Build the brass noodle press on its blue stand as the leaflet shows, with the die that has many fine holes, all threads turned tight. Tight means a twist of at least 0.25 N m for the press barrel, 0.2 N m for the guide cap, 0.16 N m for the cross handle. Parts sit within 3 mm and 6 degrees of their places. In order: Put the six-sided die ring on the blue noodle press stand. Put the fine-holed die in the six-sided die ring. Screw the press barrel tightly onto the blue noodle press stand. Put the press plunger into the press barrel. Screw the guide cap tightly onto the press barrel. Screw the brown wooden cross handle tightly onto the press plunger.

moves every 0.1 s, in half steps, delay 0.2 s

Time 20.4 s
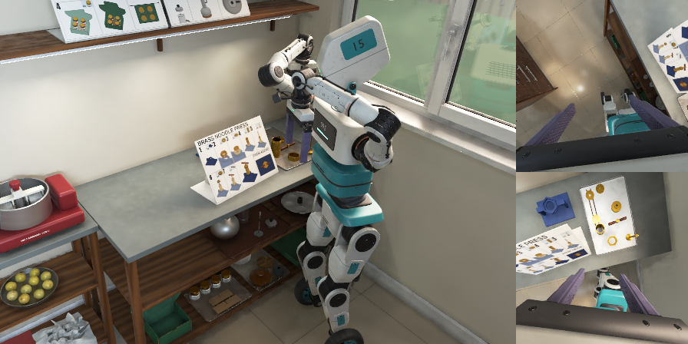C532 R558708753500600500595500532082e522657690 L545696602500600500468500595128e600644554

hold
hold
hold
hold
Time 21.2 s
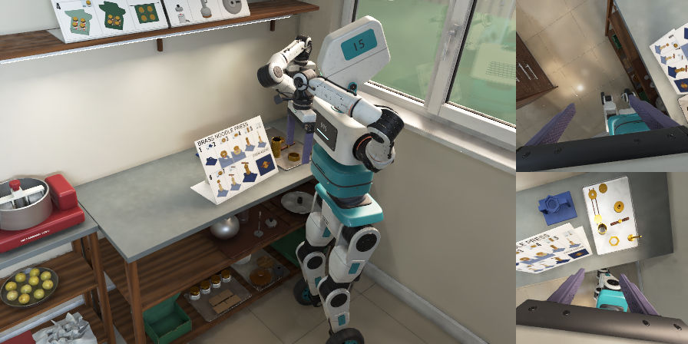C532 R557710753500600500594500533082e521657689 L545696600500600500467500594128e602644554

R510586538500512500500
R509588540502512500500
R509590542502514498500
R509588544502514498500
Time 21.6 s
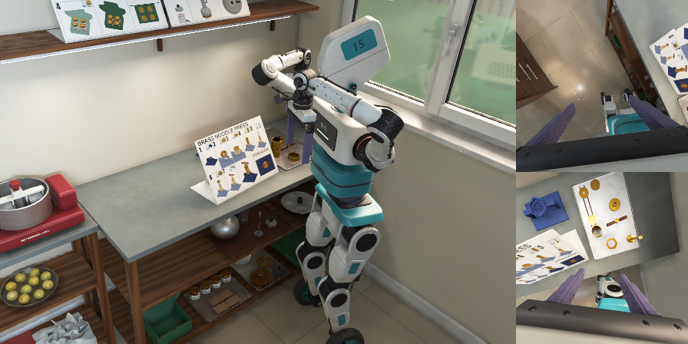C532 R559727760500600499597501526082e516659699 L545696601500600500467500594128e602644554

R508588546500514500500
R511590544502514500500
R511592541504514501500
R510592538504512501500
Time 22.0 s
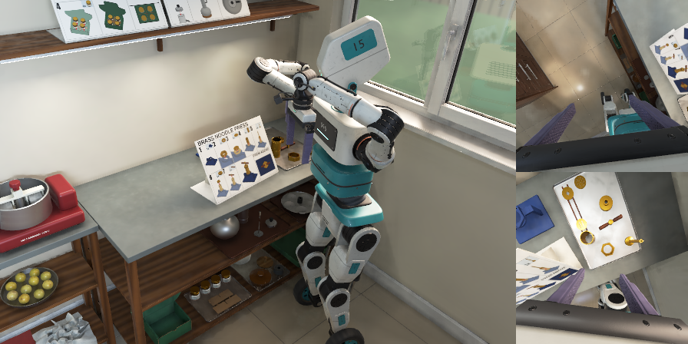C532 R561747770500600498599500515082e510662716 L545696600500600500467500594128e602644554

R509590540502510500500
R510592538502510500500
R505594527
R500594512
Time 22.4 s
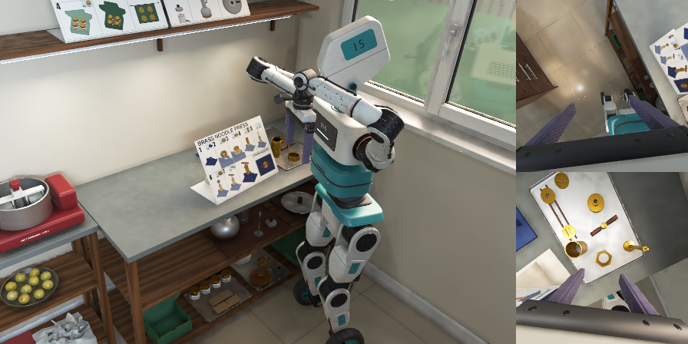C532 R563767778500600499600500506082e509667735 L545696600500600500467500594128e602644554

R500586502
R500572500
R500552500
R498534502
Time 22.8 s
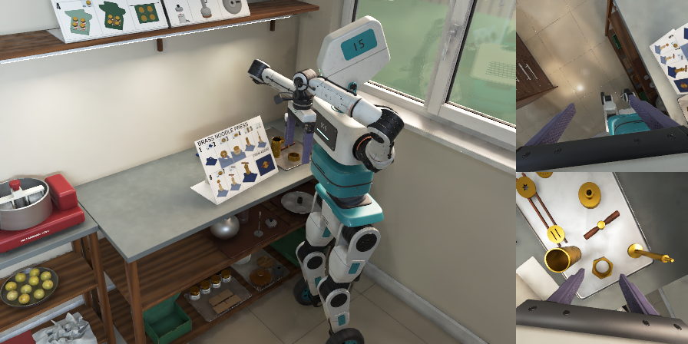C532 R563787781500600499600500505082e511675749 L545696600500600500467500594128e602644554

R500516500
hold
R500500500
hold
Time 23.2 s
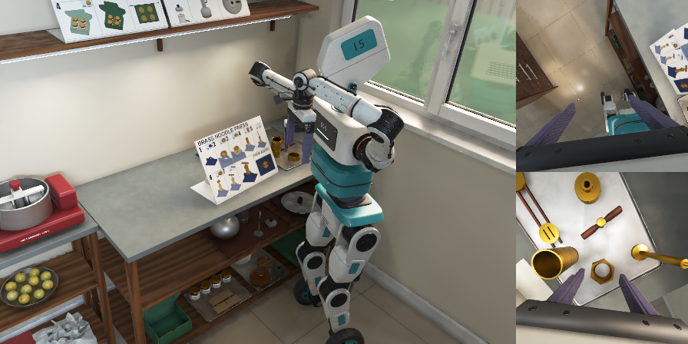C532 R563794781500600500600500505082e512678754 L545696600500600500467500594128e602644554

R500502500
R500518500
R502534500500502500500
R502536500
R500530500
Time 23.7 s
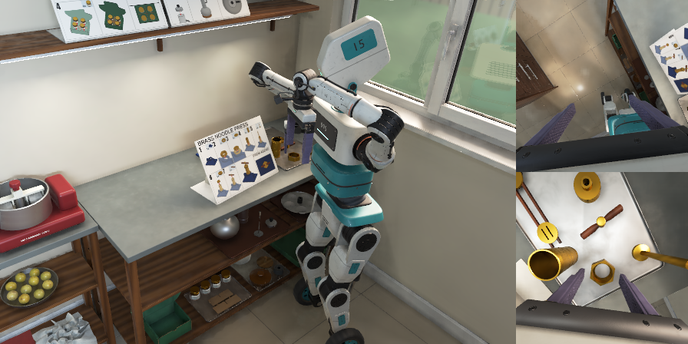C532 R563797781500600500600500505082e512679755 L545696600500600500467500594128e602644554

R500518500
hold
hold
R500500500500500500460
